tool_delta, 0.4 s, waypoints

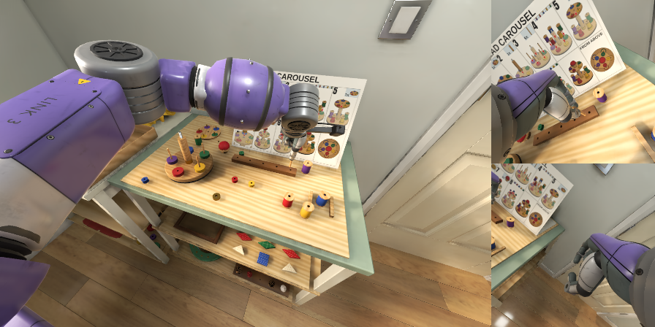R 466 205 199, 0 100 0, 17 0 99, 12, tips 17 28 106, 18 66 108, 6 43 74, -10 40 66. L 149 333 399, 0 100 1, -29 1 -96, 0, tips 15 -34 124, 17 -51 126, 7 -44 71, -10 -40 63. Base. Head 20 43. Camera 435, 0 68 73, 100 0 0

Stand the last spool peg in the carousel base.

R500500499500500500501t500500500i499500500m500500500r500500500 L381594483499499469501t500496499i500499499m500500500r500500500 B500500500
